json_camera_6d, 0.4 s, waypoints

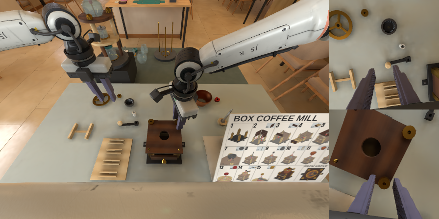R 54 50 476, 0 58 81, -27 -78 56, 39. L -234 -49 477, 0 58 81, 100 1 -1, 38. Base. Head 0 54. Camera 537, 0 -58 -81
{"right": {"position": [0.054, 0.050, 0.476], "rotation": [-0.963, 0.217, -0.159, -0.269, -0.784, 0.560], "gripper": 0.039}, "left": {"position": [-0.234, -0.049, 0.477], "rotation": [0.010, -0.813, 0.583, 1.000, 0.008, -0.006], "gripper": 0.038}, "base": [0.000, 0.000, 0.000], "head": [-0.002, 0.949]}

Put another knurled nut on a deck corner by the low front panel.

{"right": {"position": [0.055, 0.040, 0.463], "rotation": [-0.963, 0.217, -0.159, -0.269, -0.783, 0.560], "gripper": 0.038}, "left": {"position": [-0.239, -0.057, 0.500], "rotation": [-0.149, -0.804, 0.576, 0.989, -0.121, 0.087], "gripper": 0.042}, "base": [0.000, 0.000, 0.000], "head": [-0.002, 0.948]}
